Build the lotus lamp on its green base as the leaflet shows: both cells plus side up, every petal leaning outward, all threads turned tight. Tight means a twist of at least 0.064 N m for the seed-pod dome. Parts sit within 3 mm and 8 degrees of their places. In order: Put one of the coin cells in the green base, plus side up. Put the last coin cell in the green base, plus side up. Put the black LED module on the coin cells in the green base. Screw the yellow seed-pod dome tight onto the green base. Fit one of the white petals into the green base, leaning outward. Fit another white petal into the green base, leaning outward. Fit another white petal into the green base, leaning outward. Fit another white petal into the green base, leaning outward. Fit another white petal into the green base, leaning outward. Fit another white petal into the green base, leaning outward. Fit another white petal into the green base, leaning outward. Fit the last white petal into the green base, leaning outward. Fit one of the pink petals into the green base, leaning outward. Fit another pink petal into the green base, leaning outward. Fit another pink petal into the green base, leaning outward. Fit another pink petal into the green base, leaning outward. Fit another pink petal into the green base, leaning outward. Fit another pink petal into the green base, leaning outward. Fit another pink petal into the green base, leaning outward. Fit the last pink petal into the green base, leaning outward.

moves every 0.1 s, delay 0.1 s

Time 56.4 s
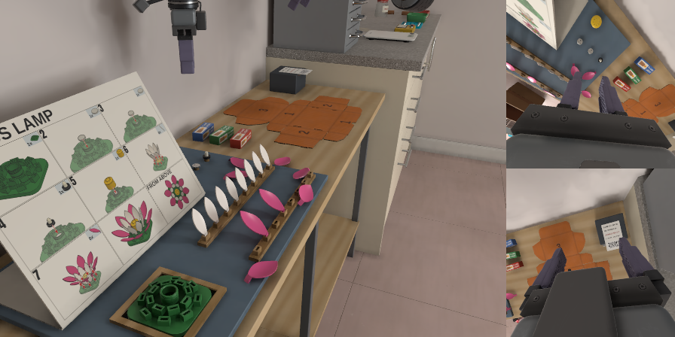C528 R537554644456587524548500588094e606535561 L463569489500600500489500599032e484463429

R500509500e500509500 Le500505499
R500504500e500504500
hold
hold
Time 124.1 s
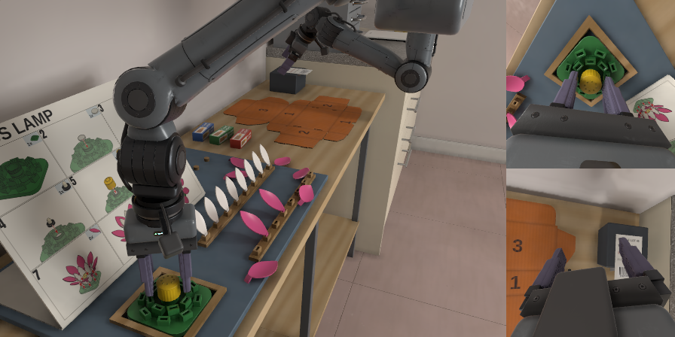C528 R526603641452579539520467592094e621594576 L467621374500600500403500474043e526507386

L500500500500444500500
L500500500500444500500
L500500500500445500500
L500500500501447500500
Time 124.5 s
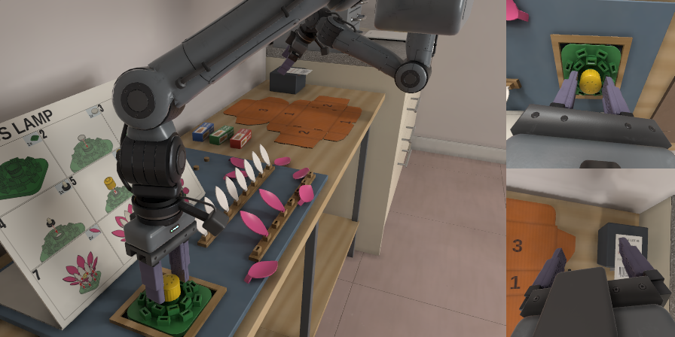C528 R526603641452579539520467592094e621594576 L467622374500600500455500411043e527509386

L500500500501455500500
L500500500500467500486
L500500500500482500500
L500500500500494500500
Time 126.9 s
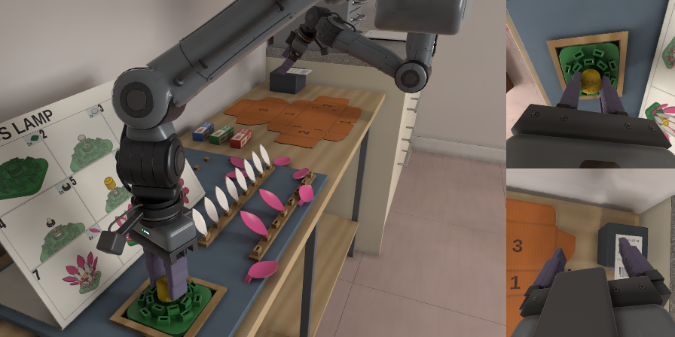C528 R526603641452579539520467592094e621594576 L467622374500600500431500573033e525507386

L500501500500554500500
L500501500500554500500
L500501501500555500500e500501499
L500501501500555500500
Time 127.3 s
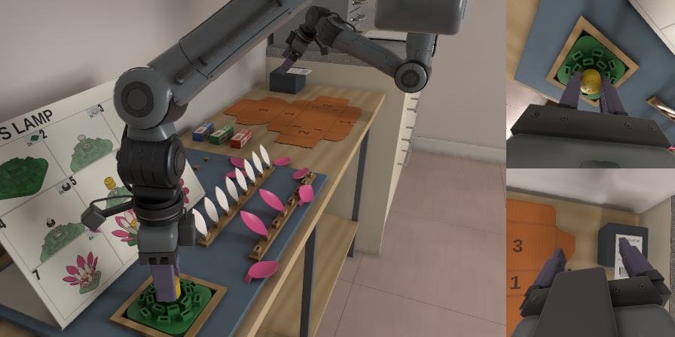C528 R526603641452579539520467592094e621594576 L467622374500600500507500600033e524505387

L500501501500555500500
L500501501500553500500
L500501501500545500500
L500501501500534500500
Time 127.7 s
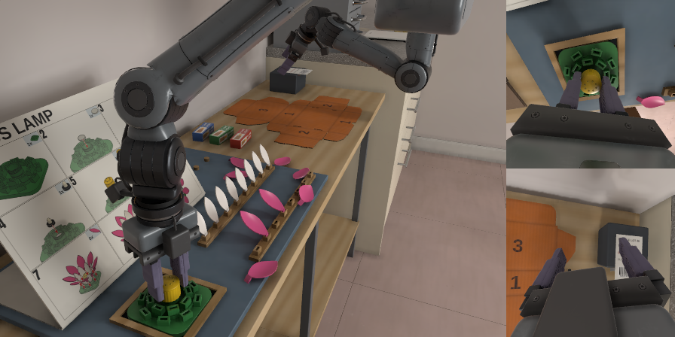C528 R526603641452579539520467592094e621594576 L467622374500600500577500563034e524505387

L500501500500519500500
hold
L500500500
L500500500500501500500
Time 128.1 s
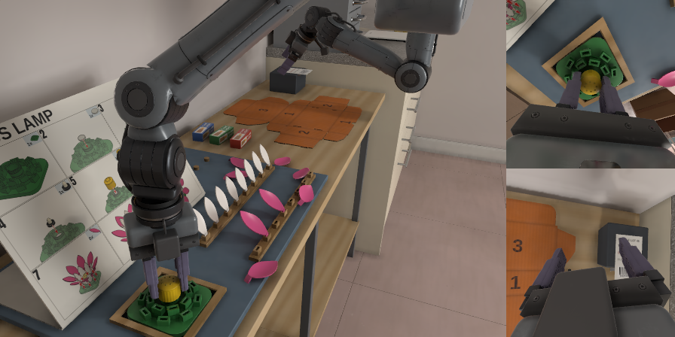C528 R526603641452579539520467592094e621594576 L467622374500600500593500536034e524505387

hold
hold
L500500500500500500511
hold
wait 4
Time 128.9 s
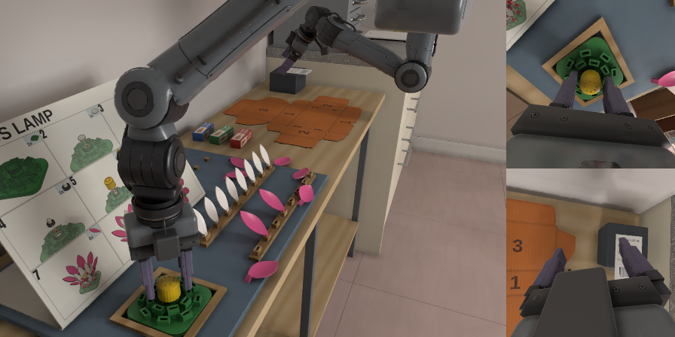C528 R526603641452579539520467592094e621594576 L467622374500600500593500536044e524505387

L500499500
L500492500
L500485500
L500482503501502500500
L501484509501504499479
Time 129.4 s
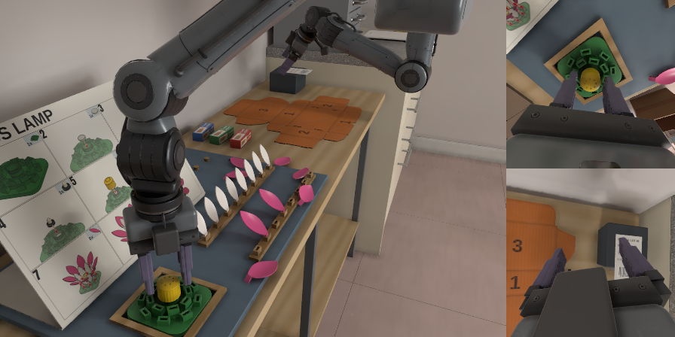C528 R526603641452579539520467592094e621594576 L467619374500600500593500536044e525503387

L502489520502507498500
L503494531503512496500
L504495541505519494500e496506501
L505495548506524493500
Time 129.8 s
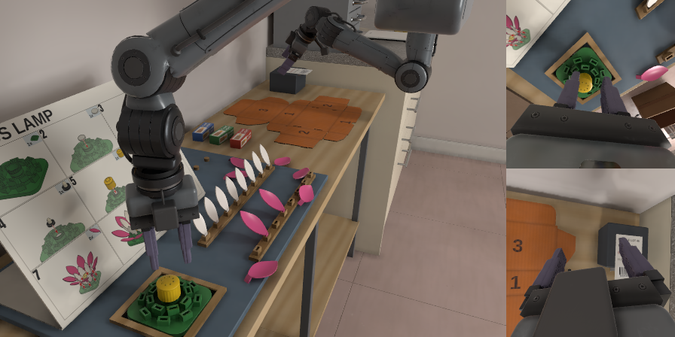C528 R526603641452579539520467592094e621594576 L467614380502600502596498528038e526501386

L506494550506527492500
L507494546505527491500
L505497531503518493500
L503499514501508496500
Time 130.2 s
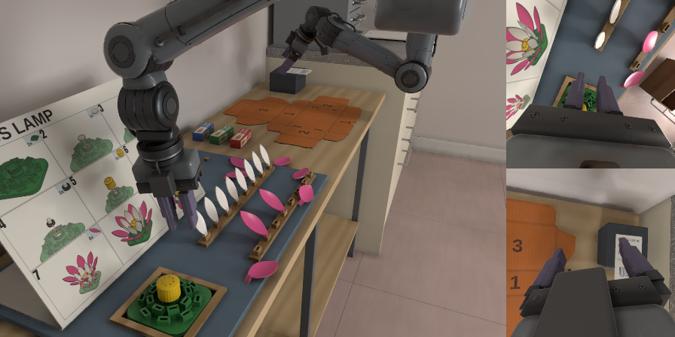C528 R526603641452579539520467592094e621594576 L470611403516598507598485486023e521505388

L502500506500503498500
L501500505500503499500
L501501506500503499500
L501501506501503499500
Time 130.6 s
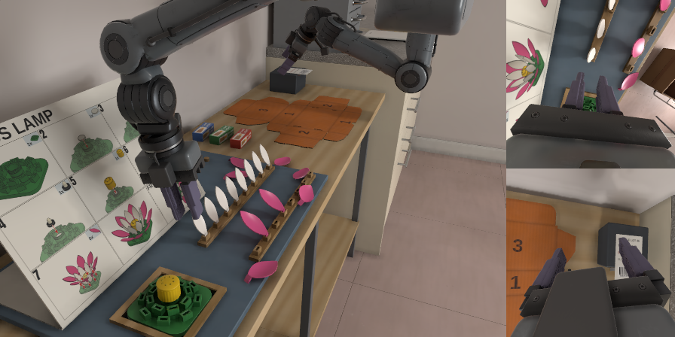C528 R526603641452579539520467592094e621594576 L471611407521598506595481476023e519507389

L501501506501503499500
L501500505500503499500
L501500505500503499500
Re500499500 L501500505500503499500e495498503
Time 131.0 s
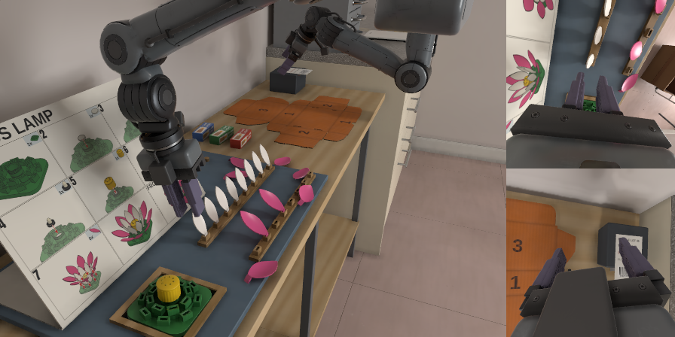C528 R526603641452579539520467592094e621594576 L472611410523597505594480472023e518508390

Re500499499 L501500506500503499500e493496504
Re500499500 L502501507500504498500e493497504
L501501507500504498500e494498503
L501501505500503499500e495496503
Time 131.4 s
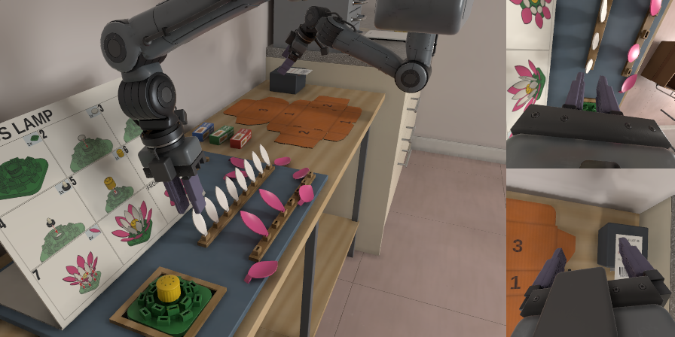C528 R526603641452579539520467592094e621594576 L472611413525597504592478467023e516507391

L501501505501503499500e495496504
L501500505501503499500e495496504
L501501505500502499500e494494504
L500501505500502499500e493495505
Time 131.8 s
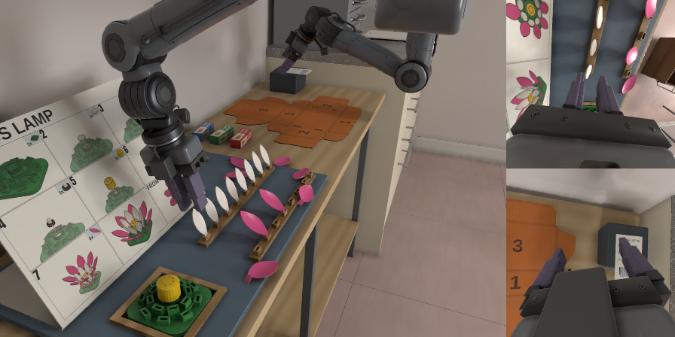C528 R526603641452579539520467592094e621594576 L473611415527596504590476462023e513506393

L501501503
hold
hold
hold
